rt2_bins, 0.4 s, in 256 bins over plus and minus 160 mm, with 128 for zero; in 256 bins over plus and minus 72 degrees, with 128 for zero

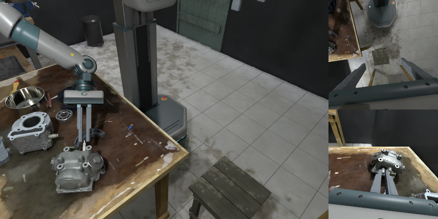R 430 -609 73, 64 -47 -61, -47 -87 18, 13. L 616 -73 455, 0 0 -100, 0 100 0, 128. Camera 968 -717 633, -56 49 -67, 65 76 1

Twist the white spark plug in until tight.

0 128 128 128 105 148 149 255 128 128 128 128 128 128 0
